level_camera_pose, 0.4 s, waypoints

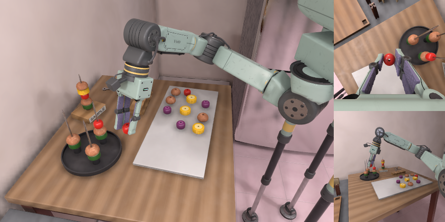R -120 439 495, -23 93 -29, -76 1 64, 29. Base. Camera 613, -1 62 78, 100 2 0
R470610374477593471424501564029 B500500500

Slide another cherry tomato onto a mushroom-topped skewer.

R439598376468593481450501587028
